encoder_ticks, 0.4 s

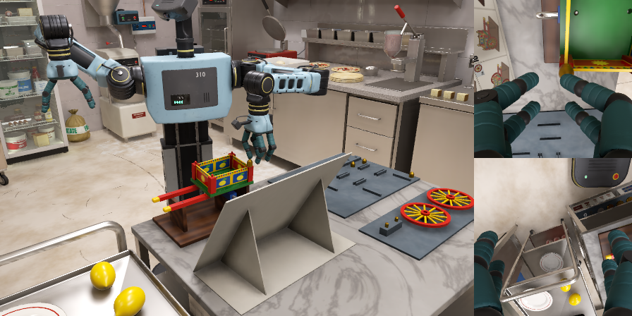R joints 44 132 -19 125 -48 97 104, 262 -395 365, 0 0 -100, 0 100 0, 112, tips 19 -66 131, 19 66 131, -19 66 131, -19 -66 131. L joints 88 41 -81 105 -89 97 -99, 455 136 203, 0 -1 -100, -95 -30 0, 21, tips 19 15 128, 19 -23 131, -19 -22 131, -19 22 131. Torso joints 716. Base. Camera 1523 -227 645, -90 25 -37, 28 96 -2
2550,3549,1827,3465,1506,3152,3230,112,19,-66,131,19,66,131,-19,66,131,-19,-66,131,3051,2519,1126,3239,1036,3153,922,21,19,15,128,19,-23,131,-19,-22,131,-19,22,131,716,0,0,2048

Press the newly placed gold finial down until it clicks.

2548,3549,1830,3463,1507,3154,3230,112,19,-66,131,19,66,131,-19,66,131,-19,-66,131,3069,2512,1134,3236,1049,3178,927,37,19,32,133,19,-22,131,-19,-22,131,-19,22,131,715,0,0,2048
